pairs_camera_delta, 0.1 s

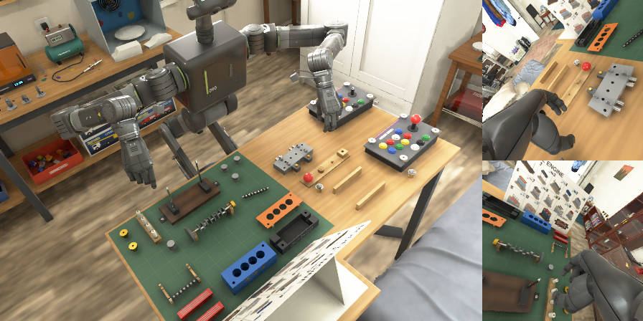R -263 56 1038, 10 71 70, 37 63 -68, 19, tips 14 23 124, 15 71 126, 6 43 74, -10 41 66, -22 39 60. L 300 -136 1279, 7 64 77, -30 -72 63, 46, tips 15 -16 125, 24 -77 125, 6 -78 125, -10 -40 66, -21 -39 60. Base. Camera 1735, -10 -70 -70

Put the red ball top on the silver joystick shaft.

R: position x=+0 y=+0 z=+0 rotation rx=-0.1 ry=+0.0 rz=-0.1 grip=-1 thumb thumb_x=+0 thumb_y=+1 thumb_z=+0 index index_x=+0 index_y=-1 index_z=+1 middle middle_x=+0 middle_y=+0 middle_z=+0 ring ring_x=+0 ring_y=+0 ring_z=-1 little little_x=+0 little_y=+1 little_z=+0 | L: position x=-21 y=+44 z=-31 rotation rx=-0.7 ry=+6.4 rz=+5.8 grip=-1 thumb thumb_x=+0 thumb_y=+0 thumb_z=+0 index index_x=+0 index_y=+0 index_z=+0 middle middle_x=+0 middle_y=+0 middle_z=+0 ring ring_x=+0 ring_y=+0 ring_z=+0 little little_x=+0 little_y=+0 little_z=+0 | base forward=+0 left=+0 turn_left=+0.0
